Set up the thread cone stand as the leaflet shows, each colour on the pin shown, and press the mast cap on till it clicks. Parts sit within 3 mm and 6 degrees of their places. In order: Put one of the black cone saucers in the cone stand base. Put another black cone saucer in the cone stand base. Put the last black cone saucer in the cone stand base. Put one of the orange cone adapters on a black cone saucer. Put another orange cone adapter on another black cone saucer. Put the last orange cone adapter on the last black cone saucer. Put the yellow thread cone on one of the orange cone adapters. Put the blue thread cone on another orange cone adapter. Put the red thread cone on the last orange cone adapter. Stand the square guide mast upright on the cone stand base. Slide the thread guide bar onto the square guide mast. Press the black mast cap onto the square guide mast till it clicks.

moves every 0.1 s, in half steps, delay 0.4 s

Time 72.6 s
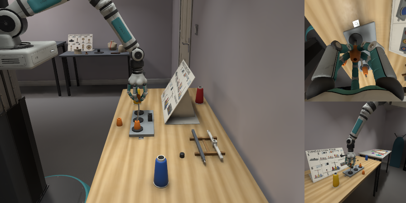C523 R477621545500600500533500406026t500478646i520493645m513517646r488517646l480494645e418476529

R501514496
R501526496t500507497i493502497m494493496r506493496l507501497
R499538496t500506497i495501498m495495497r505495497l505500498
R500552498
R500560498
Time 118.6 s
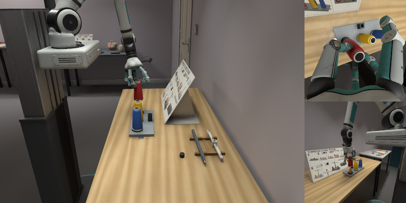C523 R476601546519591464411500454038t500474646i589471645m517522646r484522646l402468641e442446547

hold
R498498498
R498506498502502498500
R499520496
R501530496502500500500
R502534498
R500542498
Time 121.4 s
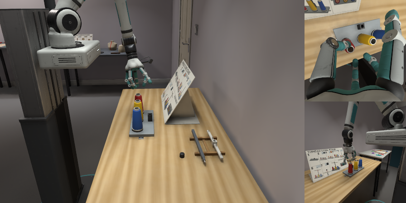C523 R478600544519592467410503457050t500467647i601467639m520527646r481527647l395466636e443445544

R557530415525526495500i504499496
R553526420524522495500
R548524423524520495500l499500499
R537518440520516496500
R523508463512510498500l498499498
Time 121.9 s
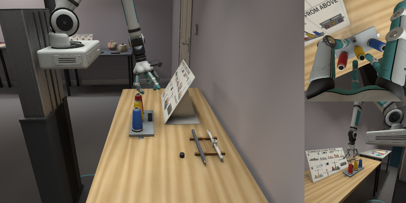C523 R492602523519596482404515477059t500462646i610464632m522531647r478531647l387463629e452444525

R512502479
R509502484504504499500
R511504484506504499500l499500499
R513504481506504499500
R511506482504504499500
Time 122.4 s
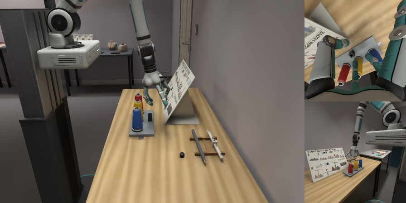C523 R503608506520598497402520497059t500462646i612464629m522531647r478531647l389464631e461449508

R511506482504504497500
R511504482505502497500
R509504482506504499500
R515508473508504498500l498499498
R529514453512506500500
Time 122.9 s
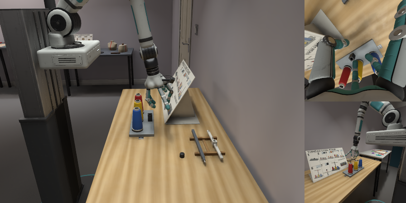C523 R507610502520598500402520501059t500462646i612464629m522531647r478531647l388464630e463451504

R542522435516508501500
R550526423518508500500
R555528416518504500500
R558530413515500503500
R558530413511498506500
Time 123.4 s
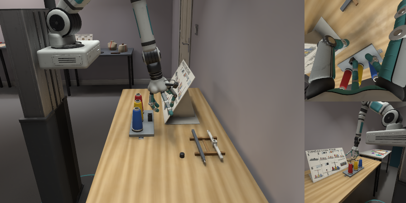C523 R512612495521597507402521506059t500462646i612464629m522531647r478531647l388463630e466455496

R558530413507494507500
R558530413502490508500
R559530415494488511500
R559530417490488512500
R556528422484490511500
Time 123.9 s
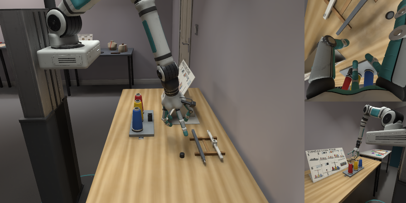C523 R527621473518596521402516512059t500462646i612464629m522531647r478531647l387463629e472470478

R551524429482490512500
R539516449484492509500
R522508469487496505500
R510502488
R502498498
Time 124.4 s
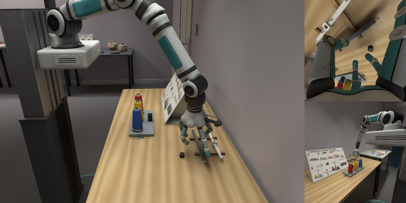C523 R542630449506598518400505501059t500462646i612464629m522531647r478531647l387463629e478492469

hold
hold
hold
hold
R498498502
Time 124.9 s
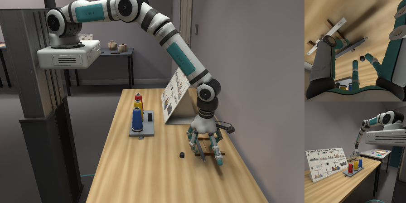C523 R548633441500600509400500497059t500462646i612464629m522531647r478531647l387463629e480501469

R499500504
hold
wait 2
R500506500t500502500m499498500r502498500
R500514500t500506500m497495500r504495500
R498518502t500509500m495492500r506492500
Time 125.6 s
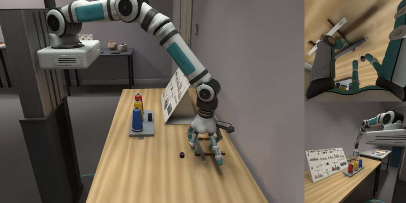C523 R548633442500600509400501497059t500462646i612464629m522531647r478531647l387463629e480501469

R500516502t500511500m493491500r507491500
R498518500t500511500m493490500r507490500
R498516500t500511500m493491500r506491500
R498516500t500503499i499500501m498497499r502496499l501500501
R498516500t500501500i501500500
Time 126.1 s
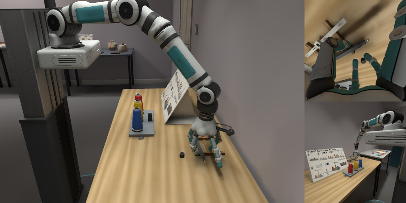C523 R548636442500600509400501497047t500469646i612464629m519526647r482526647l387463629e481504469

R498516500t500502500m498498500r502498500
R498514500t500502499i499500500m498498499r502498499
Rt500505498i497501503m496495498r504495498l502501502
Rt500501500i501499499m499499500r501499500l500500499
Rl500500499
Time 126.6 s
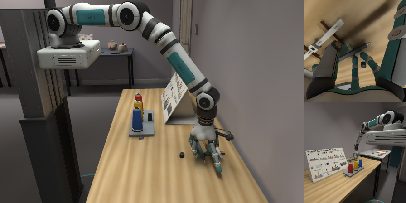C523 R548641442500600509400500497027t500478646i613463629m513518646r487517646l387463629e481508469

Rt500502499i501499499m499499499r501498499l500501500
Rt500501501i501500499m500499501r501499501l498500499
Rt500503501m498497501r502497501
Ri501500499
Rt500504500m497496500r503496500
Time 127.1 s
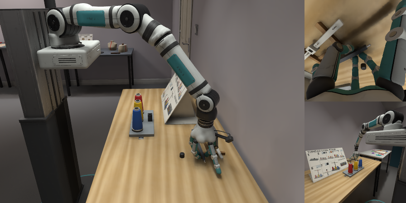C523 R548643442500600509400501497020t500482646i612464630m511515646r490515646l389464630e481510469

Rt500505500m497495500r504495500
Rt500505500m497495500r504495500
Rt500501499m499499499r501498499
Rt500509494i501500499m495493494r505492494l502500501
Rt500517488i498501502m491487489r509486488l504501504
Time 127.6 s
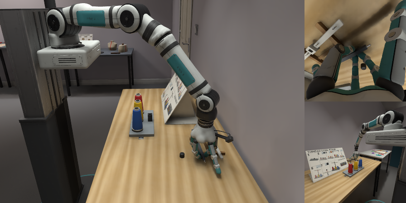C523 R548643442500600509400501497013t500485647i611464631m509512647r492512647l387464629e481510469

Rt500523485i495502504m488484487r512482486l506502505
R500494500i493502506r511483487l506502505
R498472500t500521486i493502505m490485489l506502505
R498442500i494502505l506502505
R498414500i495502504r510483487l506502504
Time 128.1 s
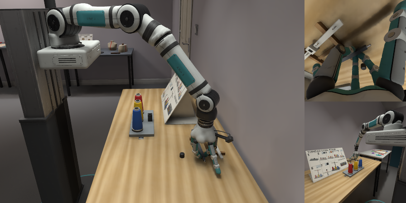C523 R548643442500600509400501497008t500487646i609465633m507510646r494510646l389464631e481510469

R498398502i495502503l506502504
R498390502500498502500i498501501l506502504
R498392500m491485489l507502504
R498398500i497501502
R498410500
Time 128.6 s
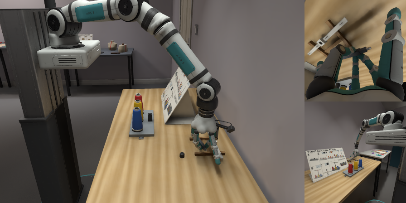C523 R548630442501600509400501497007t500488646i601468639m506510646r494510646l399467639e480500469

R498434500i495501503m492485489r509482487l504501502
R498460500i498500501l504501502
R496482501
hold
R498498500i499500500m492485490l502501501
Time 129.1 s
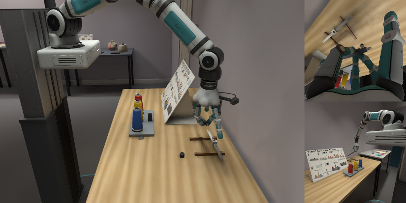C523 R548603442500600508400500497007t500488646i596469642m506510645r494510646l406469643e475480472

hold
B500499500
Ri497501501 B500491500
B499476500
Ri497501501m493484490r508482487 B499462500
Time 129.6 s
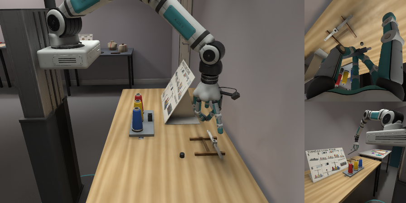C523 R548600442500600509400500497007t500488646i594469643m506510645r494510646l410471645e474477472

B499455500
B499457500
B499468500
B500485500
hold
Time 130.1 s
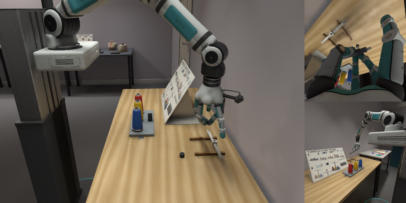C523 R548600430500600508400500496007t500488646i590471645m506510645r494510646l411471645e474478463

hold
hold
hold
hold
hold
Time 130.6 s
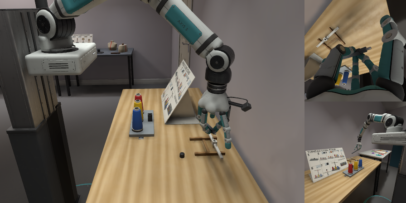C523 R549600419500600509400500496007t500488646i590471645m506509646r494509646l411471645e474477450

Rt500521485i499500501m494484490r507481487
hold
hold
R495478505502496500500
R490458512504488499500
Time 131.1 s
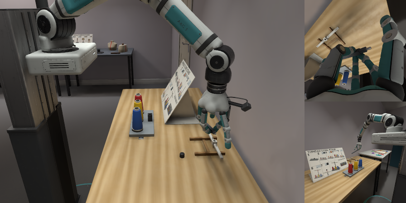C523 R548600419500600509400500497007t500488646i590471645m506509646r494509646l411471645e474478450

R485456525508478498500
R478468535512470500500
R477476539514464497500
R475480540516464497500
R475480540515464495500
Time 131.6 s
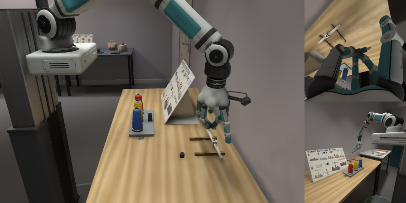C523 R547595421500599510400501490007t500487646i589471646m506509646r494509646l411471645e473474451

R477480539515464495500
R477480539515466495500
R475482540515466493500
R475480540516466491500
R475480540516466491500m495484490r506480487
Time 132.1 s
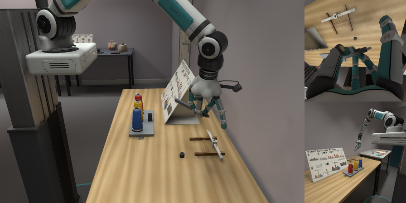C523 R542589432498597522409507459007t500487646i589471646m506509646r494509646l411471645e469467453

R477482537516466491500
R477482539516466489500
R477480539516468489500
R475480540516468489500
R475482538518468486500
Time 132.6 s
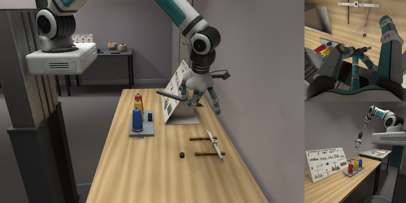C523 R536584443496594534428521434007t500487646i589471646m506509645r494509646l411471645e466462455

R475482538517468484500
R475482538517470484500
R475482540517470482500t500522485m496485491
R475482540517470482500
R477480537517470482500
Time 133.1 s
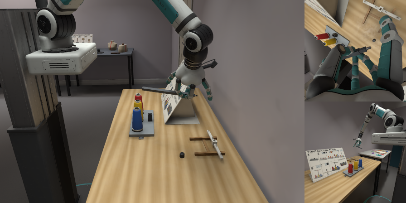C523 R530580454495588546455539420007t500487646i589471646m507509645r494509646l411471645e463457457

R477482537517472482500
R475482538516472480500
R475482540516472478500
R475482540516474478500
R475482540516474478500
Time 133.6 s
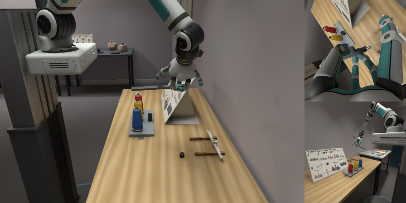C523 R524576464495582556483555418007t500487646i589471646m507509645r494509646l411471645e460453459

R477480537516474476500m496485492r505480487
R475482538518474476500
R475482540518476476500
R475482540516476476500
R475482538515476475500
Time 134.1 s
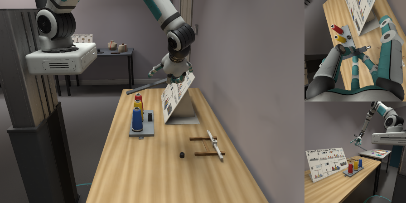C523 R518570476495574567520567428007t500487646i589471646m507509645r494509646l411471645e457450461

R477482537517478472500
R477482537517480472500
R475482540515480473500
R475482540515480473500r504480487
R475482540517480472500
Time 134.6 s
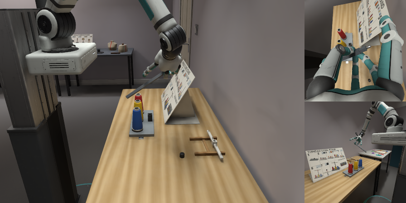C523 R512566487495564576551567446007t500487646i589471646m507509646r494509646l411471645e455447463

R475482538516480470500
R475482538515482471500
R475482538514484469500
R475482540516484468500
R475484540514484469500
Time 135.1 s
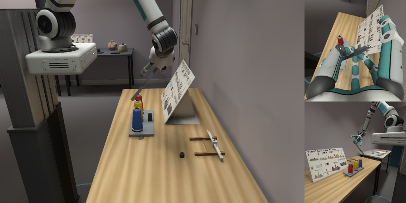C523 R506561498496554584576556468007t500487646i589471646m507509646r494509646l411471645e453445466

R477488537514484469500
R475492538514486467500t500523484r503480488
R475502538514486467500
R477514537514486469500
R480540533513488471500
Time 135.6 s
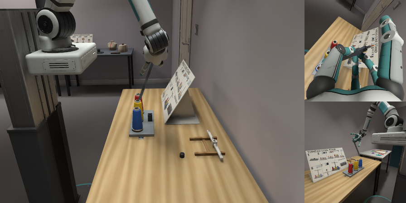C523 R500557509497543590593533487007t500487646i589471646m507509646r494509646l411471645e451443469

R481564526509492476500
R489578515505496485500
R495580505
R496562499
R496538499500500500500
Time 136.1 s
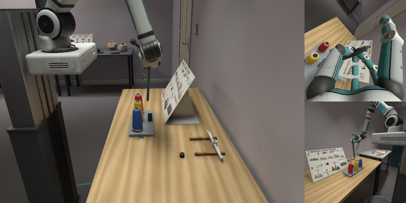C523 R494562519497533594600505501007t500487646i589471646m507509646r494509646l411471645e456446470

R498516498
hold
hold
hold
hold
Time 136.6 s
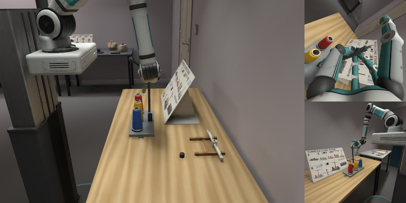C523 R494578521497531595600501503007t500487646i589471646m506509646r494509646l411471645e469460468

R498498498
R497500496m498485492
hold
hold
hold
R498500498502500500500
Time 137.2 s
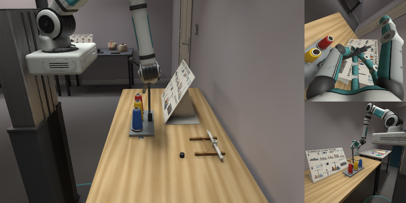C523 R494579521497532595600501503007t500487646i589471646m506509646r494509646l411471645e469460468

R498502498506500499500
R500504498508500500500
R500506498510502500500
R500508498510502500500
R500506498508500498500r502480489
R498504498506500499500
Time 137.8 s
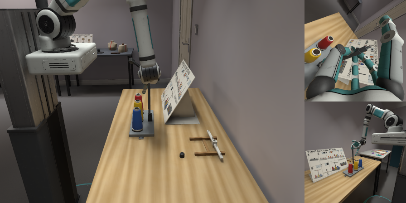C523 R494579520497530595600500503007t500487646i589471646m507509646r494509646l411471645e470462467

hold
R498498498502500500500
hold
hold
R500500500
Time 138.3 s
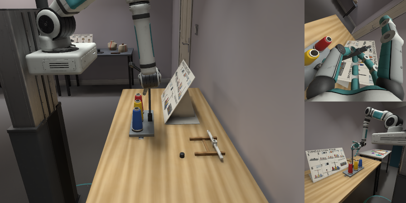C523 R494581520498523597600500502007t500487646i589471646m507509646r493509646l411471645e474467465

R500498500502500500500
R498498500
hold
hold
hold
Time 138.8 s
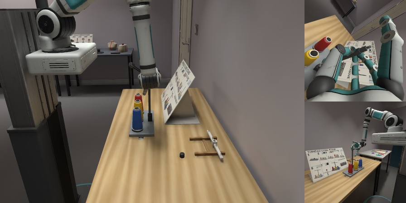C523 R494581520498522598600500502007t500487646i589471646m507509646r493509646l411471645e474468465

R498500498500498498500
R498504498
R498508500
R498508500
R498508498
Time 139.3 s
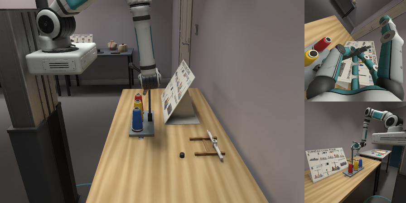C523 R494581520498521598600500502007t500487646i589471646m507509646r493509646l411471645e474468465

R498508498
R498508498
R500508498
R500510498
R498510500t500523483m499485492r503481489
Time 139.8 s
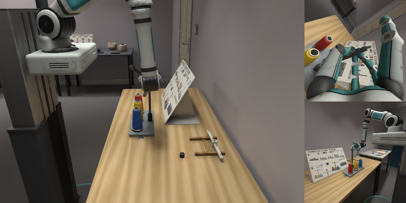C523 R494584521497521598600499503007t500487646i589471646m507509646r493509646l411471645e476470465

R498508500
R498508498
R498508498
R498508498
R498508500
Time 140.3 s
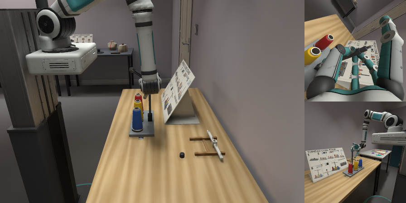C523 R494587521497521598600499503007t500487646i589471646m507509646r493509646l411471645e477473464

R498508500
R498508498
R498508498
R498508498
R498510498
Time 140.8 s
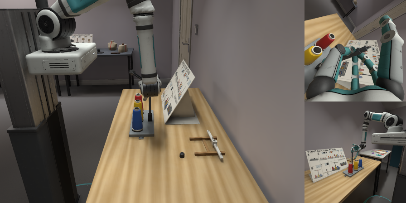C523 R494589521497521598600499503007t500487646i589471646m507509646r493509646l411471645e478475464

R498510498
R498508500
R498506500
hold
hold
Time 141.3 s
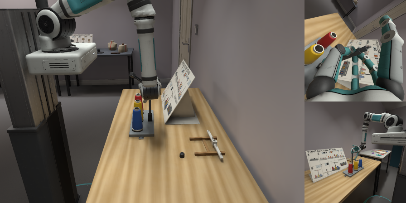C523 R494592520497521598600499503007t500487646i589471646m507509646r493509646l411471645e480478463

R500498498
hold
hold
hold
hold
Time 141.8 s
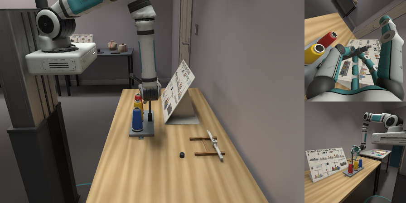C523 R494593520497521598600499503007t500487646i589471646m507509646r494509646l411471645e480479463

hold
Rt500512493m499493497r503491496
R498498498t500499500m500499500r500499500
R497498496m500501500r499500500
R498496492m501500500r499500500
R505488475496498499500t500500499m501501499r499501499
R514484456492494500500
R534494446484488499500t500496499i502500499m503504499r497504499l498499499
R553510447474482501500t500491500i513496493m506508500r494508500l488496493
R562520453467480500500t500488501i518495489m507510501r492511501l484495490
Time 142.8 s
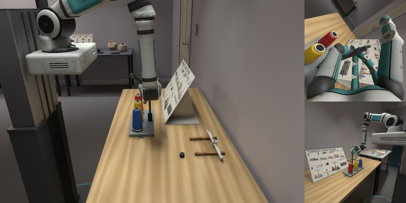C523 R494593520497521598600499503011t500485646i589471646m507510646r493510647l411471645e480479463

R562524461465482501500t500488501i517495488m508511501r492511501l484495489
R560526464464486501500t500490501i512496490m506509501r493510501l488496491
R560526462463488499500t500495500i508497493l491497493
R562526461461490498500i506498495
R564526461461492498500m501502500r499501500l496499497
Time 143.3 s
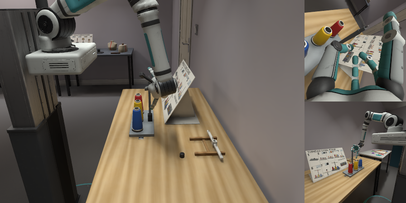C523 R504594506486539591599501515026t500477646i599468640m512516646r488516646l402468641e477475461

R564526461461496498500
R562528461461498498500
R561530459460500496500
R563530459460502494500
R565530458462504493500
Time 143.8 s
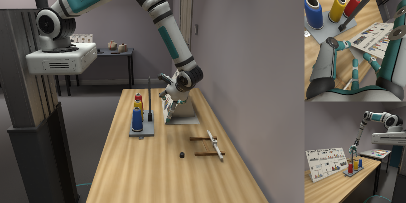C523 R521602495476567570597508524047t500468646i612463629m518525647r481526647l388464630e479477465

R565530458462506491500
R565530457463506489500
R567532456463508487500
R569534456464510485500
R569536456466510482500
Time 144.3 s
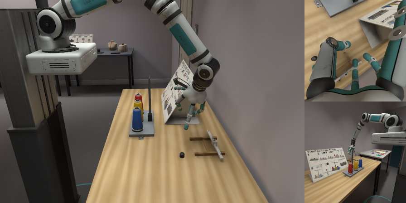C523 R539611483479588542597514520048t500468646i613463629m519526646r481526647l387464629e483482470

R563540457470510482500
R554542463474510483500
R532538477485506489500
R511530492493502495500
R498516498
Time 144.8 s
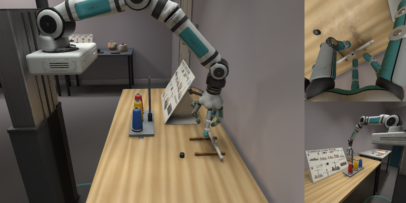C523 R559621470492599512599507509048t500468646i613463629m519526646r481526647l387464629e487492473

hold
R496500499
hold
R498498498
hold
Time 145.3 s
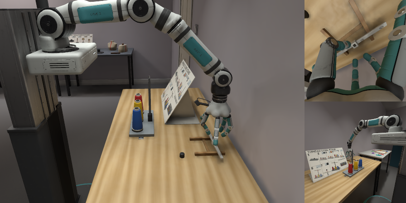C523 R567630465500600499600500503048t500468646i613463629m519526646r481526647l387464629e489502474

hold
R498496500
hold
hold
hold
R498516498502500500500t500503500m498497500r503497499
